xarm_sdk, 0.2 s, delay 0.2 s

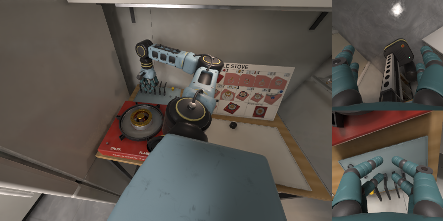R 313 -595 978, 0 2 -100, 99 -17 0, 14, tips 19 -15 131, 19 15 131, -19 15 131, -19 -15 131. L 155 459 1133, -4 7 -100, 83 -55 -7, 112, tips 19 66 131, 19 -66 131, -19 -66 131, -19 66 131. Base. Head -75 48. Camera 71 -77 1394, 18 -65 -74, -97 -26 0
right.set_servo_cartesian([313.4, -594.5, 978.4, -179.7, -1.0, 80.4])
right.set_gripper_position(106)
right.move_thumb(18.6, -15.1, 130.7)
right.move_index(18.6, 15.0, 130.8)
right.move_middle(-18.6, 15.2, 130.7)
right.move_ring(-18.6, -15.5, 130.8)
left.set_servo_cartesian([155.3, 458.5, 1133.2, -175.7, -1.8, 56.4])
left.set_gripper_position(850)
left.move_thumb(18.6, 66.1, 131.1)
left.move_index(18.6, -66.1, 131.0)
left.move_middle(-18.6, -66.1, 131.0)
left.move_ring(-18.6, 66.1, 131.0)
base.move(0.0, 0.0, 0.0)
head.move(-74.9, 47.7)

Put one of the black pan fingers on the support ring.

right.set_servo_cartesian([259.1, -710.9, 952.2, -180.3, 0.0, 94.6])
right.set_gripper_position(110)
right.move_thumb(18.5, -15.4, 130.8)
right.move_index(18.6, 16.0, 130.6)
right.move_middle(-18.6, 15.6, 130.8)
right.move_ring(-18.6, -15.9, 131.0)
left.set_servo_cartesian([155.2, 458.3, 1133.4, -175.7, -1.9, 56.4])
base.move(0.0, -0.1, 0.0)
head.move(-74.7, 47.7)
